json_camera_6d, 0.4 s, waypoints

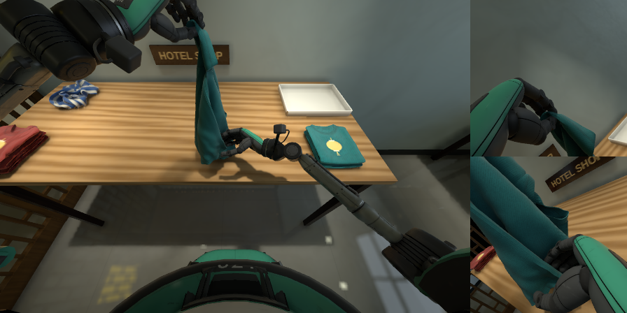R -41 -34 524, -93 35 11, -22 -79 57, 46, tips 15 16 124, 21 77 125, 4 77 125, -13 78 121, -27 80 109. L -82 -255 316, 47 -18 86, -34 87 37, 0, tips 17 -46 121, 23 -60 125, 5 -56 124, -13 -53 122, -27 -55 109. Base. Head 0 48. Camera 1323, 0 -60 -80
{"right": {"position": [-0.041, -0.034, 0.524], "rotation": [-0.286, -0.504, -0.815, -0.224, -0.792, 0.568], "gripper": 0.046, "thumb": [0.015, 0.016, 0.124], "index": [0.021, 0.077, 0.125], "middle": [0.004, 0.077, 0.125], "ring": [-0.013, 0.078, 0.121], "little": [-0.027, 0.080, 0.109]}, "left": {"position": [-0.082, -0.255, 0.316], "rotation": [0.813, 0.464, -0.350, -0.337, 0.867, 0.366], "gripper": 0.000, "thumb": [0.017, -0.046, 0.121], "index": [0.023, -0.060, 0.125], "middle": [0.005, -0.056, 0.124], "ring": [-0.013, -0.053, 0.122], "little": [-0.027, -0.055, 0.109]}, "base": [0.000, 0.000, 0.000], "head": [0.001, 0.839]}

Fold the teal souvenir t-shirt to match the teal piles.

{"right": {"position": [-0.055, -0.026, 0.520], "rotation": [-0.290, -0.492, -0.821, -0.270, -0.781, 0.563], "gripper": 0.039, "thumb": [0.015, 0.023, 0.124], "index": [0.021, 0.074, 0.125], "middle": [0.004, 0.076, 0.125], "ring": [-0.013, 0.071, 0.121], "little": [-0.027, 0.073, 0.109]}, "left": {"position": [-0.082, -0.255, 0.315], "rotation": [0.821, 0.456, -0.345, -0.333, 0.871, 0.360], "gripper": 0.000, "thumb": [0.019, -0.066, 0.110], "index": [0.020, -0.043, 0.119], "middle": [0.005, -0.051, 0.121], "ring": [-0.013, -0.053, 0.122], "little": [-0.028, -0.056, 0.109]}, "base": [0.000, 0.000, 0.000], "head": [0.000, 0.838]}
